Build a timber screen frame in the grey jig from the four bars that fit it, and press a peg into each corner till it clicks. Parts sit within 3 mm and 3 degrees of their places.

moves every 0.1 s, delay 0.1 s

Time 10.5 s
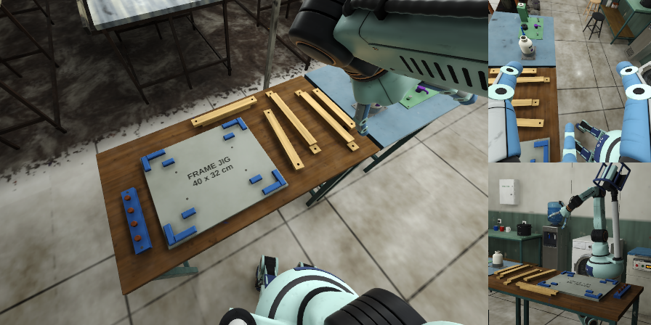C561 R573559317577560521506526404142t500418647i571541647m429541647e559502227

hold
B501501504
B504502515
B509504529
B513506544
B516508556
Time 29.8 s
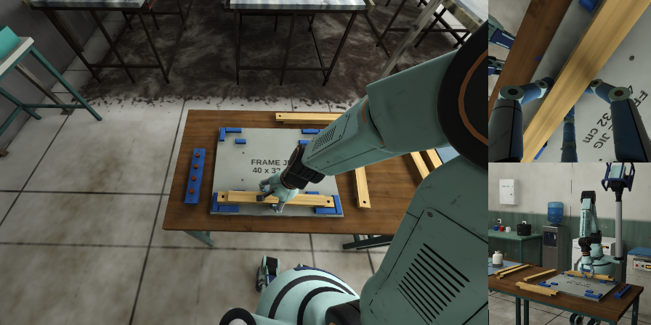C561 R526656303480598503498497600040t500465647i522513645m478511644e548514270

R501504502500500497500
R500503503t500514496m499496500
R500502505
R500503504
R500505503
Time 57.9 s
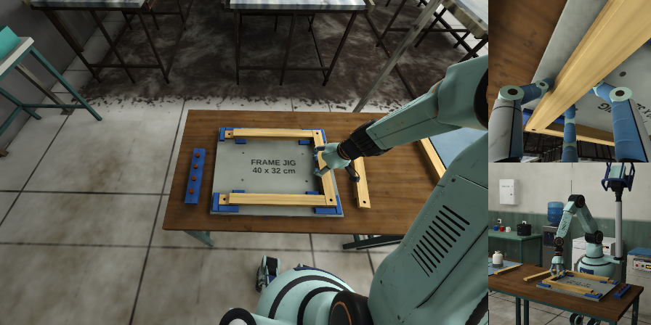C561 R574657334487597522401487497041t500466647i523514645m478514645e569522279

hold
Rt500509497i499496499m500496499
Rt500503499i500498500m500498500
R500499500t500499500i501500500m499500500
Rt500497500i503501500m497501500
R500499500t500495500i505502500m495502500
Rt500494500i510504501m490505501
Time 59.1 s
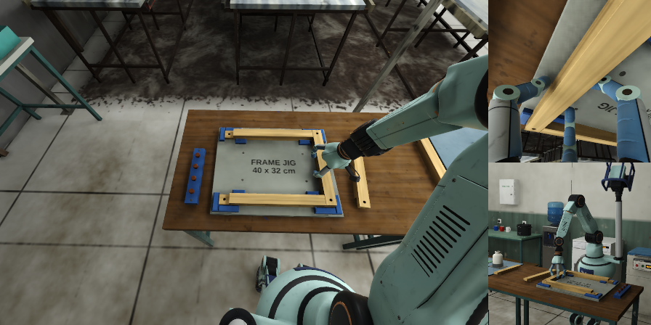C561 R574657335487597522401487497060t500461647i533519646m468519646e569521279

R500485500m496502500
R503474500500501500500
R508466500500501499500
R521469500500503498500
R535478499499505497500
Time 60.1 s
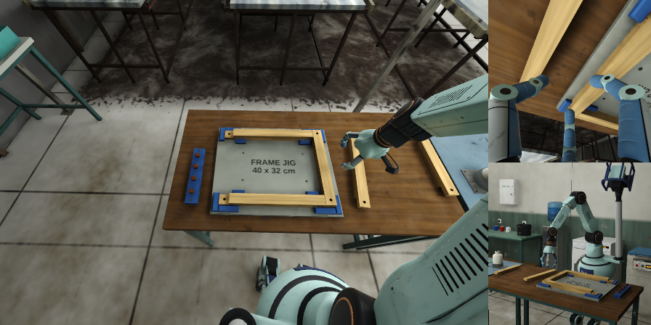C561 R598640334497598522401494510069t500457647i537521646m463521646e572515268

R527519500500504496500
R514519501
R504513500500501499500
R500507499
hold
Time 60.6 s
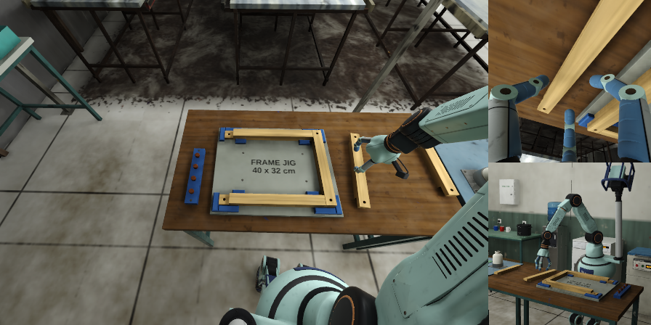C561 R610648334503598522401499516069t500457647i537521646m463521646e578520273

R500500500
hold
R500501500
R500507500
R500514500
R500520500
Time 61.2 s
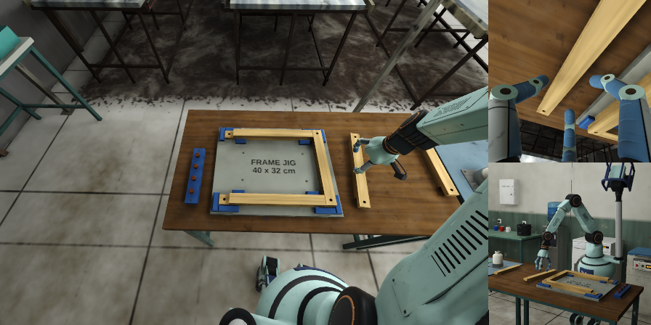C561 R610650334503598522401499516069t500457647i537521646m463521646e579521274

R499522499
R499519499
R500513500t500506500i495497500m505497500
R500507500t500512500i490494500m510494500
R500504500t500512500i490494500m510494500
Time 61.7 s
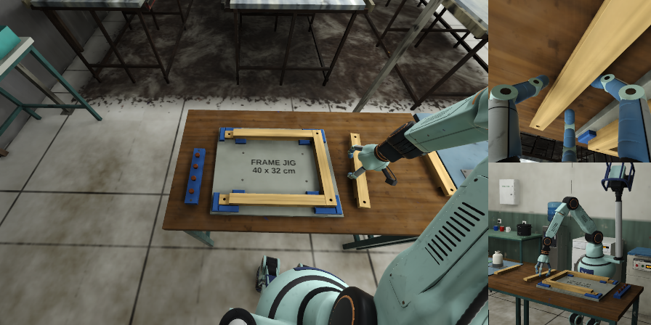C561 R610659334503598522401499516067t500458647i536521646m464521646e582526280

Rt500511500i490495500m510494500
Rt500502499i497498499m503498499
Rt500505498i494496498m505496498
Rt500509496i492493496m507494496
Ri493493497
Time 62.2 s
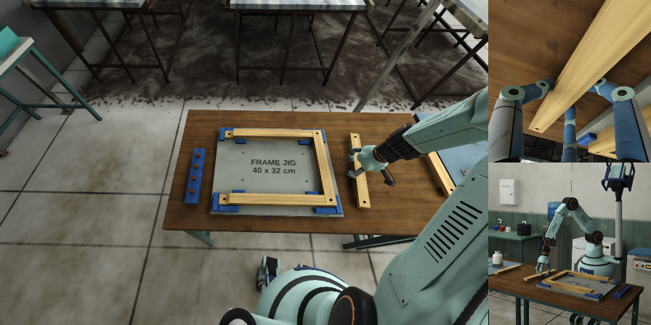C561 R610661334503598522401499516046t500468647i525516646m474516646e582527280

Rt500511497i494493498m507493498
Rt500511497i495493498m505493499
Rt500510497i496492498
R500498500m504493498
R500492500
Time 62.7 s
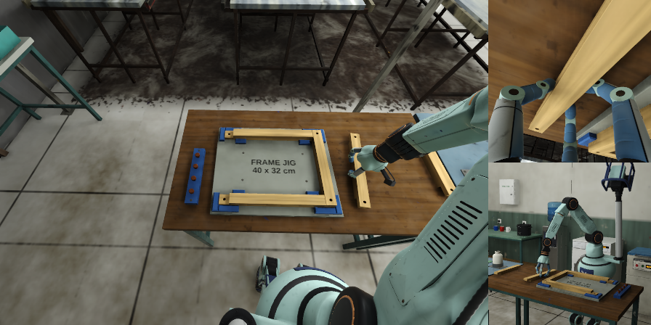C561 R610660334503598522401499516042t500468646i523515646m477515646e582527280

R500482500m503492498
R497468500
R491458500500499500500i497492498m502492498
R475464500
R458476501500498500500
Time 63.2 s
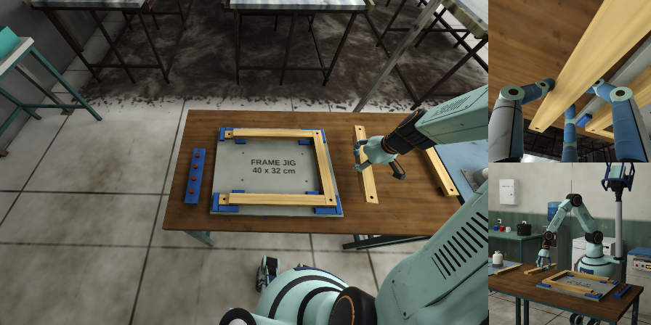C561 R607646334503597522401500516042t500467646i523514646m477514645e577520273

R449489501
R445496501499498501500t500511497i498492498m501493498
R445500501499498501500
R444500501499498501500
R445500500499498500500
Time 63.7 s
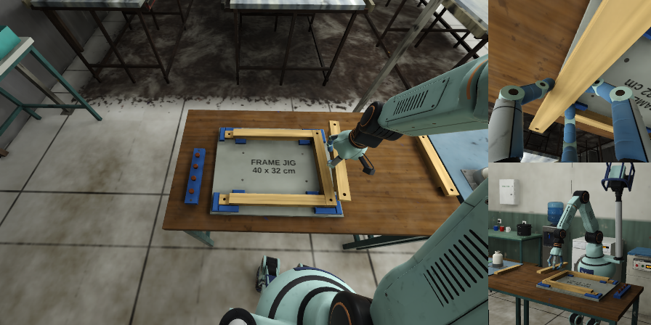C561 R579642334503598521401500513042t500467647i524514646m477514645e565514268

R444499501500498500500
R445499501500498501500
R445500500499498501500
R445500500499498501500
R444500501500498501500
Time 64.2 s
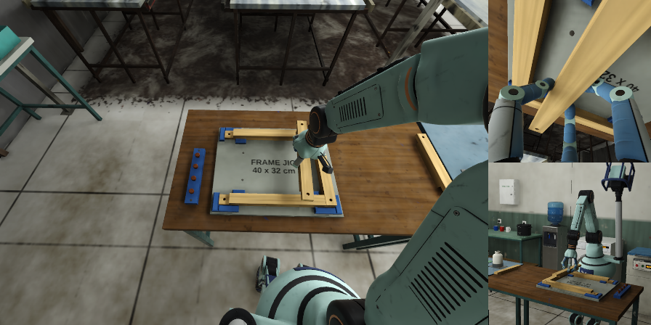C561 R549642335503598521400501509042t500467647i524514645m477514645e554513267

R444500501499498501500
R445500500499498501500
R445500500500498501500
R445500501500498501500
R446500501499498501500
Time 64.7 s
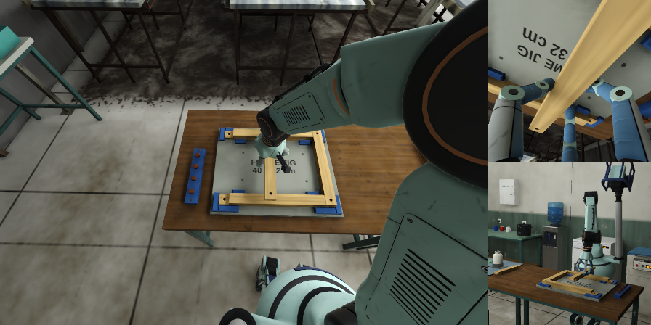C561 R519642335502598520400501506042t500467647i524514645m477514645e543515270

R445500501499498501500
R445500500499498500500
R446501500500498500500
R456508500500498501500
R467516500
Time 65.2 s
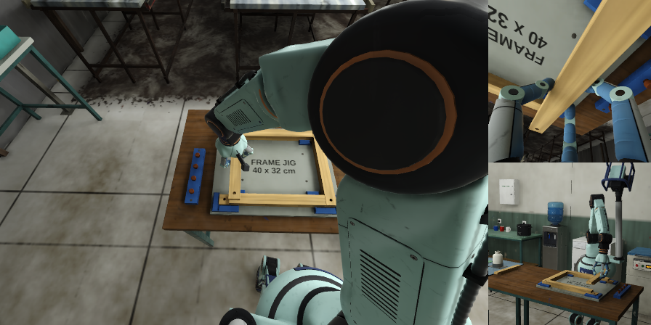C561 R490642336501598519400501502042t500467647i523514645m477514645e529520274

R482518500
R494515500
R500508500500499500500
R501502500
hold
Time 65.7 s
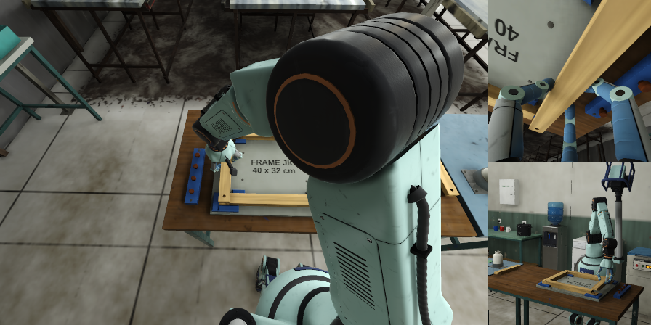C561 R484649336501598519400501501042t500467647i524514645m477514645e522526278

Rt500512496i499493498m500493499
R500500500
R498502499499501500500
R497504499499502500500
R497506499499502500500
R499506500
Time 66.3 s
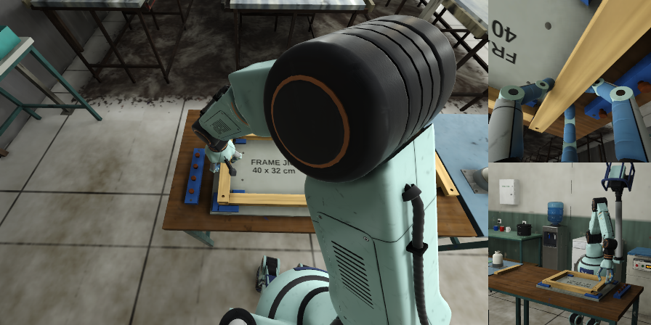C561 R483650336501598518400501502042t500467647i524514645m476514645e521526278

R500504503
R501502505
R501502504501500500500
R500503502503500500500
R500503500503500500500
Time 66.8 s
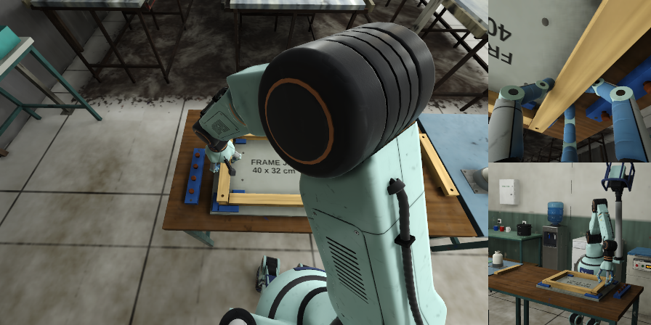C561 R483653337501598518400500503042t500467647i524514645m476514645e521528280

R501502499503500500500
R503501498
R504500497
R503501498
R501503499
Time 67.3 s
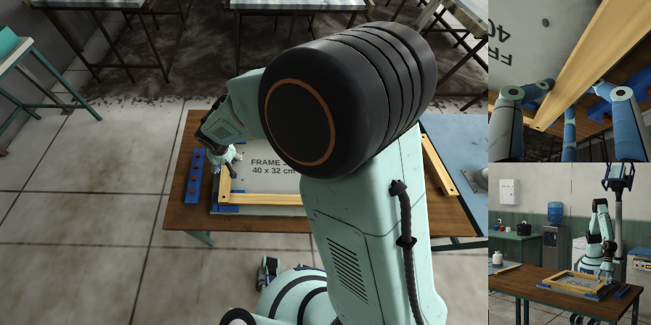C561 R484654337501598522400500503043t500467646i524514645m476515645e521528279

R501506500
R500507500
R500506500
hold
R501504500
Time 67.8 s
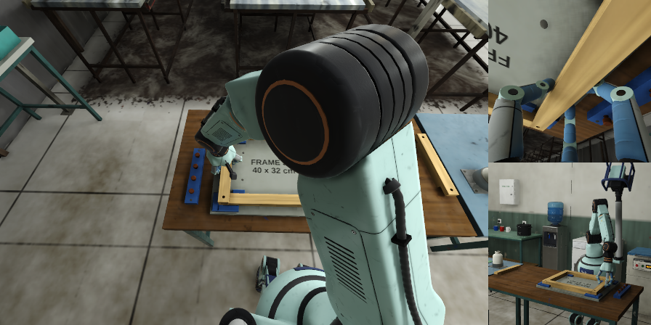C561 R483656337501598522400500503042t500467646i523514644m476515645e520529280

hold
R501503500
R501499499
R500494499
R500489498500500501500
R499487498501500501500
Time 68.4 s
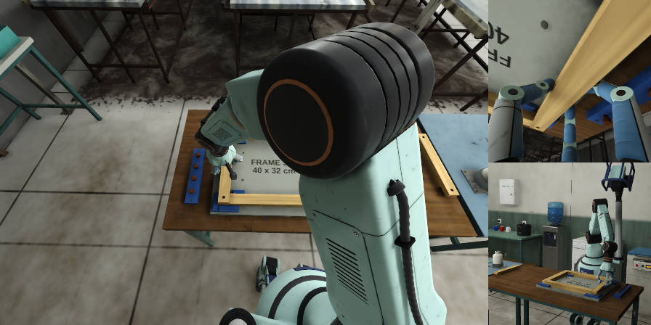C561 R484654336501598522400500503042t500467646i523514645m476515645e520528279

R499490497501500501500
R498493497501500501500
R499496498
hold
hold
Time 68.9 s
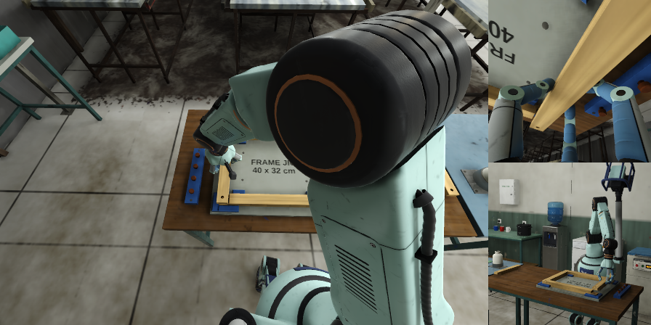C561 R483650335499597524400499503042t500467646i523514645m476515645e522525277

R500502500499500500500
R499504500
R499506500499500500500
R500506500
R501504502
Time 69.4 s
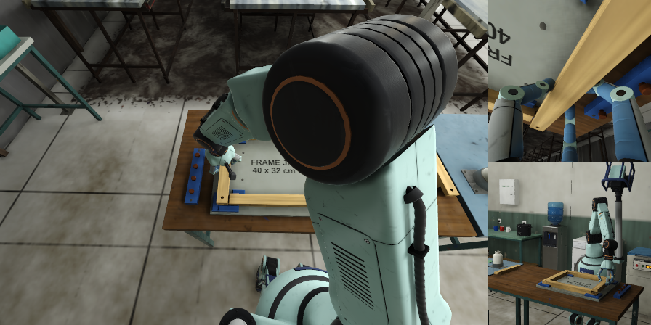C561 R483652335499598522400499503042t500467646i523514645m476515645e521526278

R501502504i500493500m502492499
R500502504501500499500
R500503503503501499500
R500503501504500500500
R500502498
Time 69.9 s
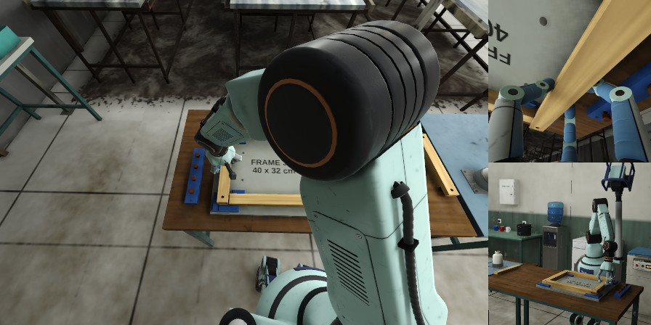C561 R483654337500597525400499504042t500467646i523514646m476514646e521527279

R502501497
R504500498501500500500
R503501499
R502504499
R501506499
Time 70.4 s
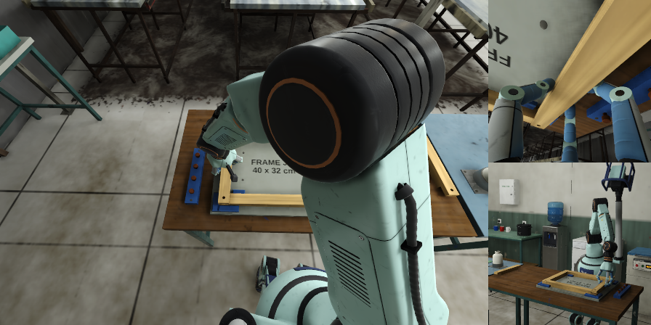C561 R484655336500596527400499503042t500467646i523514646m476515646e521527279

R501507500
R501506499
hold
R501505500
hold
Rt500509498i499496499m502495498
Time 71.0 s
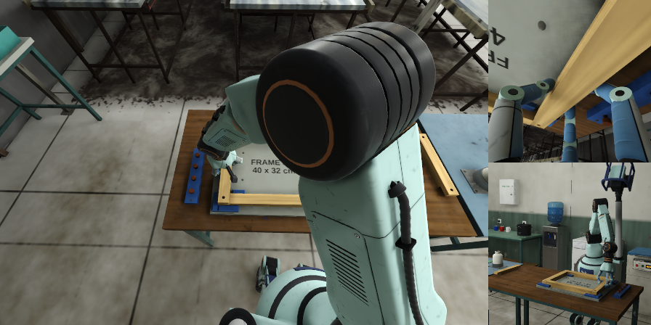C561 R484656336500596527400499503042t500468646i523514646m476515646e520528279

Rt500503500i500498500m501498500
Rt500499500i501500500m499500500
R501503500t500497499i503501500m497501500
Rt500495499i505502500m495502500
Rt500493500i510504500m490504500
R500500499t500497501i511504501m490503501
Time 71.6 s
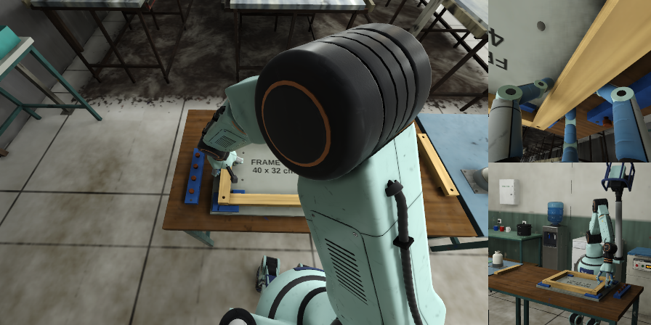C561 R484657336500596527400499503048t500465646i525517646m474517646e520528280

Ri507502501m493502501
Rm498500500
R500500500499500500500t500498500i506502501m498501500
R500499501497499500500i507503501m499501500
R500497502495499499500i507503501
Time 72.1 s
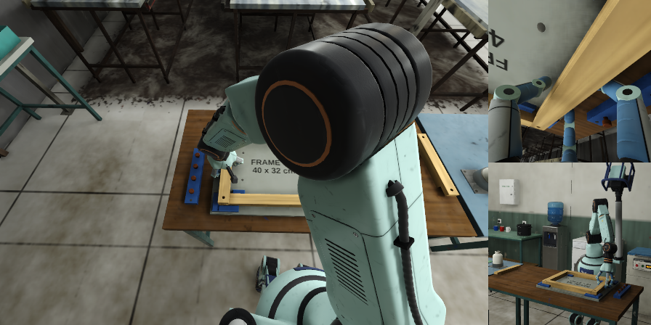C561 R484657336500597526400499503061t500461647i532519646m466520646e520528280

R500495502494499499500t500499500i505502500
R499495501494499500500i501500500
R499497501i498499500
Ri497499500
hold
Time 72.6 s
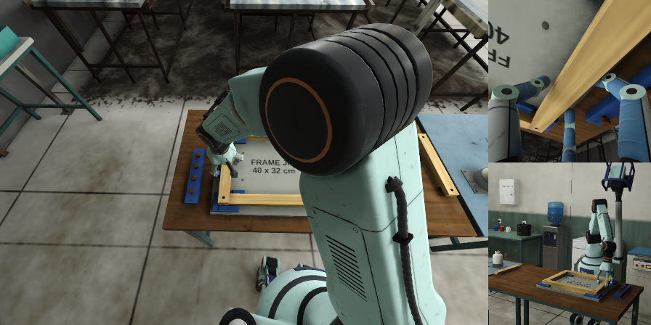C561 R484655336500598518400500502068t500459647i538521647m465521647e521528281

Rt500506500i495497500m505497500
Rt500512500i489494500m510494500
Rt500512500i489494500m510494500
Rt500501500i496498500m503498500
Rt500502498i498498498m503498498
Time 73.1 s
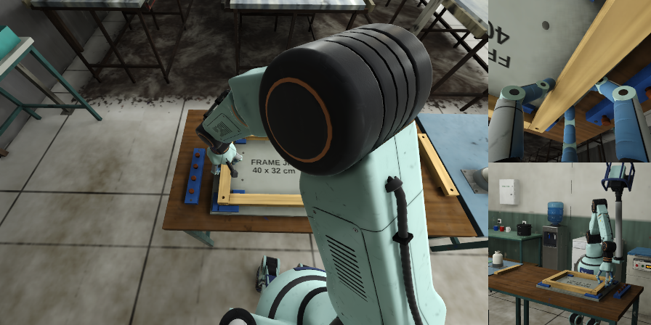C561 R484655336500598518400500502049t500468647i528517647m472517647e521528281

Rt500506497i495496497m506495497
Rt500509497i493494496m508494496
Ri494495498m506495498
Rt500510497i495494498m506494498
Ri496494499m504494499
Rm503493499
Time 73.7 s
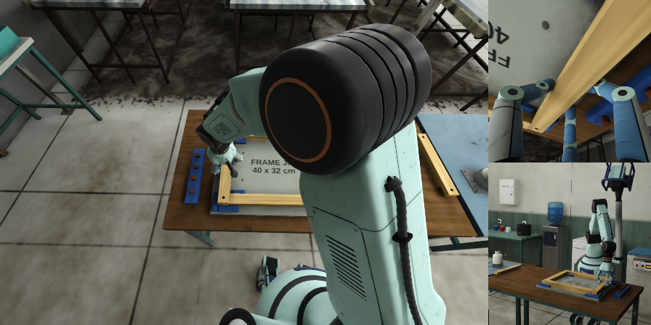C561 R484655336500598518400500502043t500468646i524516645m477515645e521528281

R500499500i497494499
R500495500
R500491499t500510498i498493499m503493498
R500490499
R499490499
